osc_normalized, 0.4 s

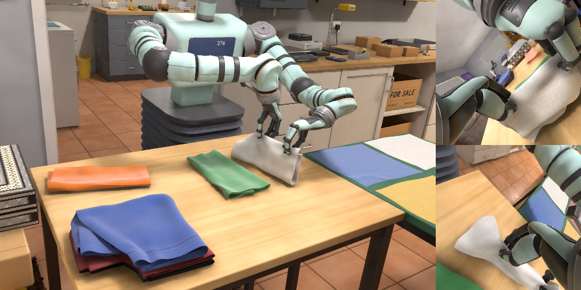R 499 -32 888, -1 -39 -92, 3 92 -39, 6, tips 14 33 103, 18 51 104, 4 52 104. L 621 -25 888, 2 -40 -92, -5 92 -40, 4, tips 14 -35 102, 18 -51 105, 4 -52 105. Base. Camera 1405 -752 1311, -79 49 -37, 51 86 6

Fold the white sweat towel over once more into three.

[-0.002, 0.157, -0.139, -0.138, 0.003, -0.002, 1.00, 0.000, 0.000, 0.000, 0.000, 0.000, 0.000, 0.000, 0.000, 0.000, -0.001, 0.153, -0.139, -0.136, -0.003, 0.000, 1.00, 0.000, 0.000, 0.000, 0.000, 0.000, 0.000, 0.000, 0.000, 0.000, 0.000, 0.000, 0.000]
